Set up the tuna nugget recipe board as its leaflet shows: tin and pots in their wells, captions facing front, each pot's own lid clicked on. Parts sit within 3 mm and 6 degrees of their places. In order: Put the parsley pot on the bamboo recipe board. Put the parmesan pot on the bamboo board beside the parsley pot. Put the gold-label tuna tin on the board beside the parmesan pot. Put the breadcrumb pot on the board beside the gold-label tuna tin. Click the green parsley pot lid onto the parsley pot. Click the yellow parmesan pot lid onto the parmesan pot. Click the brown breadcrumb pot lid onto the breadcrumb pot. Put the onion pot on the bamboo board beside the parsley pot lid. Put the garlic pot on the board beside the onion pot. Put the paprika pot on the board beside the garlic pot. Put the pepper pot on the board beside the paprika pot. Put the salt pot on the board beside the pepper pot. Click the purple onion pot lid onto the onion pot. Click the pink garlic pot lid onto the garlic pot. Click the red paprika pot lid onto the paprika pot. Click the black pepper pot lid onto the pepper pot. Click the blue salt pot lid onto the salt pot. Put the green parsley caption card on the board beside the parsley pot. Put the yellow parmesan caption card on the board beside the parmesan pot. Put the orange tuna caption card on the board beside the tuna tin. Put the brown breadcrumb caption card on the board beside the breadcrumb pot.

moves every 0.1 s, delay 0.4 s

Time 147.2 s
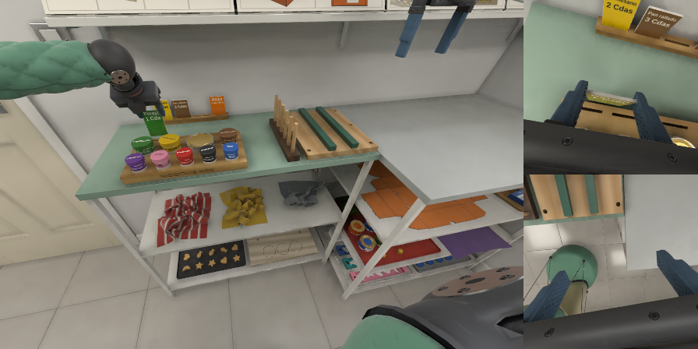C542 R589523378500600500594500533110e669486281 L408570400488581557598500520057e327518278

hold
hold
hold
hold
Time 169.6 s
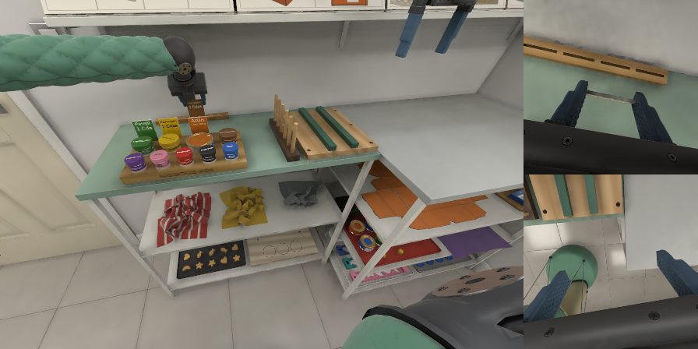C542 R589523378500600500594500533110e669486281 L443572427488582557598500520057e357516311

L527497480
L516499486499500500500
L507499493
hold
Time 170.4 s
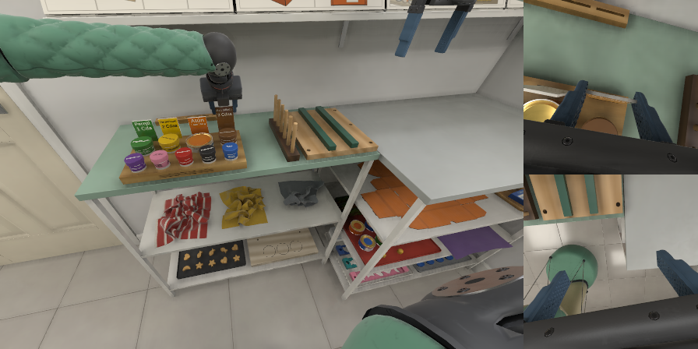C542 R589523378500600500594500533110e668486281 L469570410490585552598500520057e366511316

L499503499
L500503499
L500504499
L500504499
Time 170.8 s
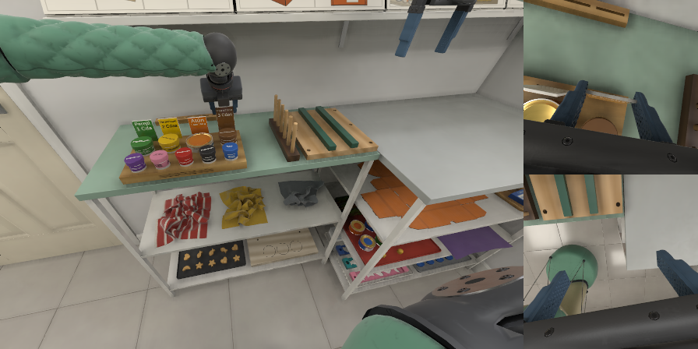C542 R589523378500600500594500533110e668486281 L469571410490585552598500520057e366511316

L499504499
L499504499
L499504499
L499503499
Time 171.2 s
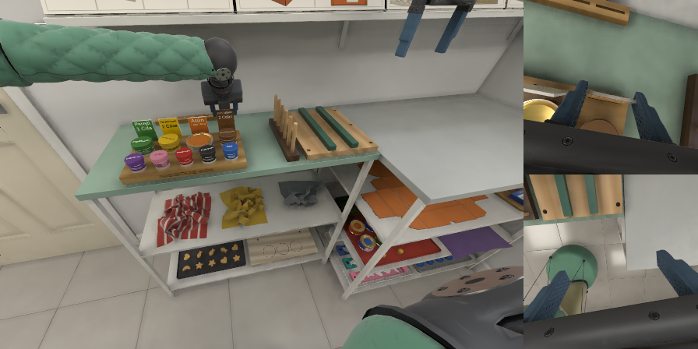C542 R589523378500600500594500533110e668486281 L469573410490584553598500520057e366513317

L500502499
hold
L499499499
L499499499
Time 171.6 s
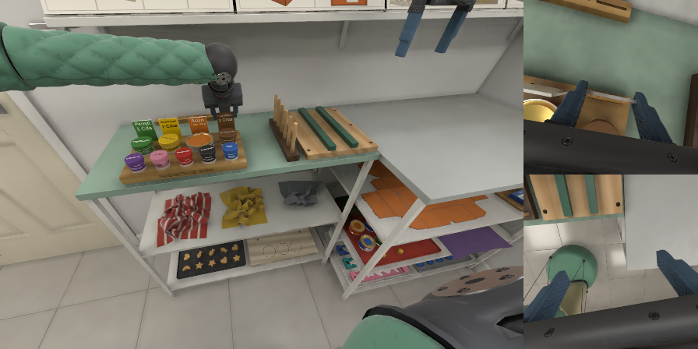C542 R589523378500600500594500533110e668486281 L469575410490584553598500520057e366514317

hold
L499499499500500500510
L499499499500500500509
hold
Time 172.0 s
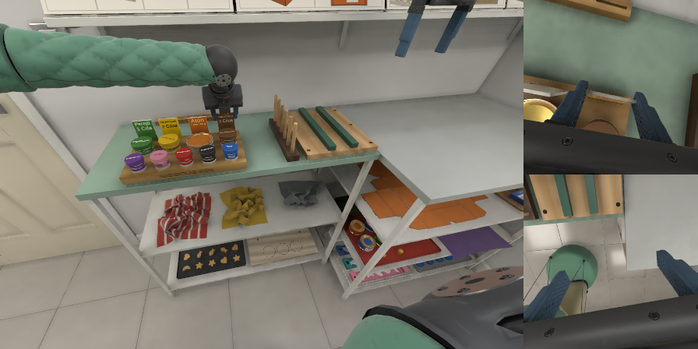C542 R589523378500600500594500533110e668486281 L469576410490584553598500520057e366514317

hold
hold
hold
hold
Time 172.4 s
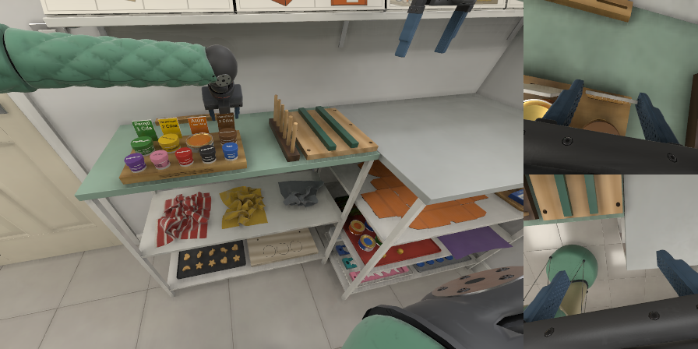C542 R589523378500600500594500533110e668486281 L468576410489584553598500520066e366514317

hold
L500492497
L501483493e504492500
L503475483e502486496
L505471472e499485493
L507472461e498485492
L509478454e497486492
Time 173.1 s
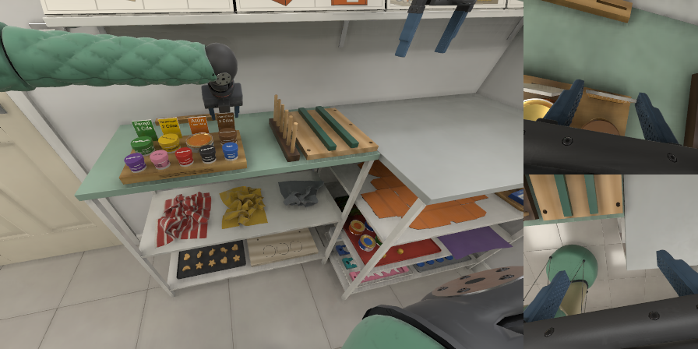C542 R589523378500600500594500533110e669486281 L469573409490584553598500520066e366512316

L509485453e498488493
L508490456e499491494
L506493466
L504495479
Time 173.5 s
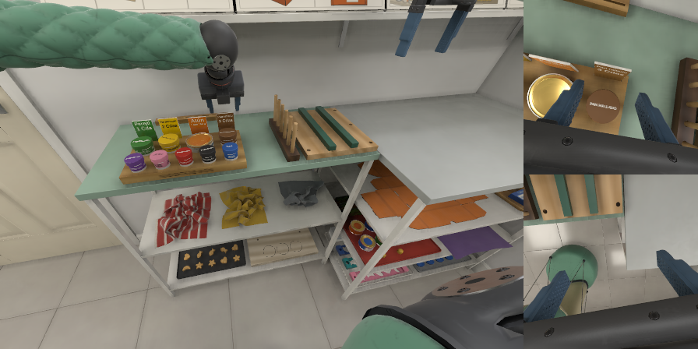C542 R589523378500600500594500533110e668486281 L472562393489584553598500520066e363504312

L502497489
hold
hold
hold
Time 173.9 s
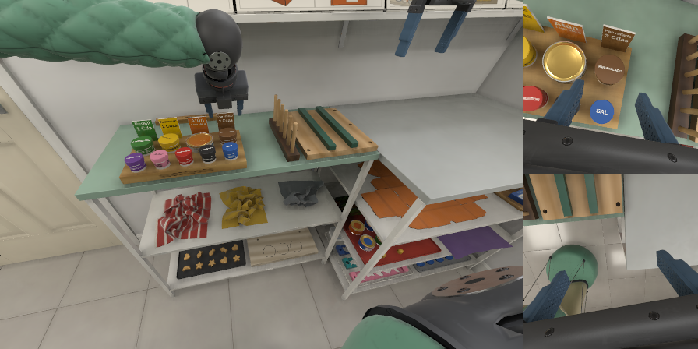C542 R589523378500600500594500533110e668486281 L475559380490584553598500520066e362500309

hold
hold
hold
hold
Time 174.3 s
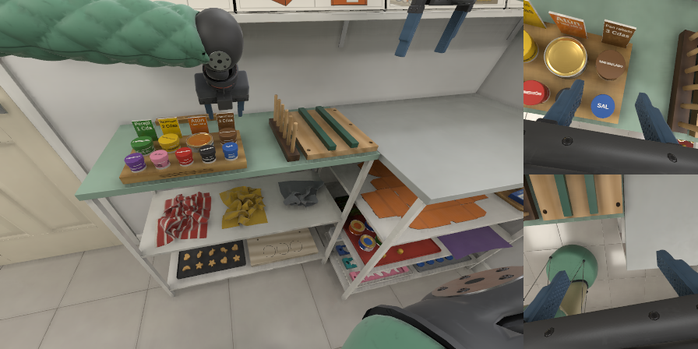C542 R589523378500600500594500533110e668486281 L475559378489584553598500520066e362500308

hold
hold
hold
hold
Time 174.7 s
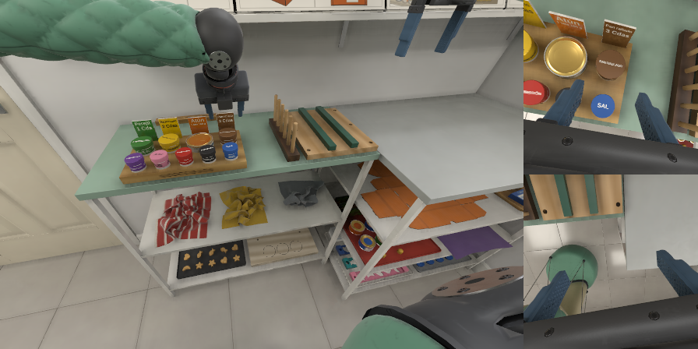C542 R589523378500600500594500533110e668486281 L475559378489584553598500520066e362500309

done
